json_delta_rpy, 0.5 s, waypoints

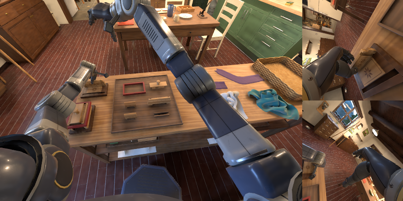R 634 282 453, 40 38 -84, 23 84 49, 96, tips 15 -12 123, 21 106 124, 4 106 125, -13 107 122, -28 104 102. L 683 517 73, -13 43 -89, -98 -17 6, 18, tips 16 -33 124, 22 -66 124, 3 -65 123, -12 -76 122, -27 -78 109. Base. Camera 109 11 671, 59 6 -80, 11 -99 0

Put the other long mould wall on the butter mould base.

{"right": {"position": {"x": -0.1, "y": -0.1, "z": 0.1}, "thumb": {"thumb_x": 0.0, "thumb_y": 0.1, "thumb_z": 0.0}, "index": {"index_x": 0.0, "index_y": -0.1, "index_z": 0.0}, "ring": {"ring_x": 0.0, "ring_y": -0.1, "ring_z": 0.0}}, "left": {"position": {"x": -0.2, "y": -1.0, "z": 12.7}, "grip": 0.32, "thumb": {"thumb_x": -1.0, "thumb_y": 9.0, "thumb_z": 0.0}, "index": {"index_x": -1.0, "index_y": -3.4, "index_z": 0.9}, "middle": {"middle_x": 1.0, "middle_y": -4.9, "middle_z": 1.7}, "ring": {"ring_x": 0.0, "ring_y": 4.9, "ring_z": 0.0}, "little": {"little_x": 0.0, "little_y": 6.1, "little_z": 0.0}}, "base": {"forward": 0.2, "left": 0.2, "turn_left": 0.0}}
